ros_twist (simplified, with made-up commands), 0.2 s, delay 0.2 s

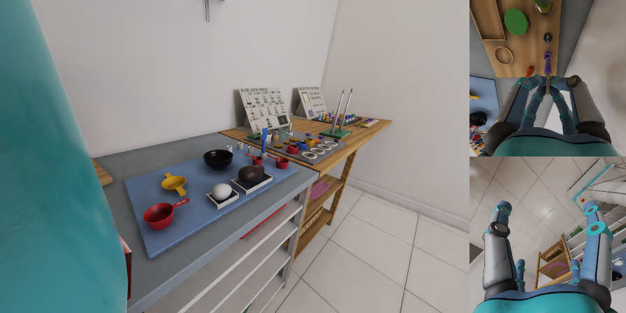R 410 -388 350, 0 0 -100, 1 100 0, 126, tips 0 -73 123, 72 0 123, 0 72 123, -72 0 123. L -34 836 205, 0 0 -100, -84 54 0, 5, tips 0 10 122, 8 0 122, 0 -9 123, -9 0 123. Base. Head 50 25. Camera 136 70 291, 58 69 -42, 76 -64 0

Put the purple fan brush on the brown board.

right_twist: {linear: {x: 0.000, y: 0.000, z: 0.000}, angular: {x: 0.00, y: 0.00, z: 0.00}}
right_gripper: {position: 0.126}
right_thumb: {thumb_x: 0.000, thumb_y: 0.000, thumb_z: 0.000}
right_index: {index_x: 0.000, index_y: 0.000, index_z: 0.000}
right_middle: {middle_x: 0.000, middle_y: 0.000, middle_z: 0.000}
right_ring: {ring_x: 0.000, ring_y: 0.000, ring_z: 0.000}
left_twist: {linear: {x: 0.006, y: -0.001, z: -0.096}, angular: {x: 0.00, y: 0.00, z: 0.00}}
left_gripper: {position: 0.000}
left_thumb: {thumb_x: 0.000, thumb_y: 0.000, thumb_z: 0.000}
left_index: {index_x: 0.000, index_y: 0.000, index_z: 0.000}
left_middle: {middle_x: 0.000, middle_y: 0.000, middle_z: 0.000}
left_ring: {ring_x: 0.000, ring_y: 0.000, ring_z: 0.000}
cmd_vel: {linear: {x: 0.000, y: 0.000}, angular: {z: 0.00}}
head: {pan: 0.00, tilt: 0.00}
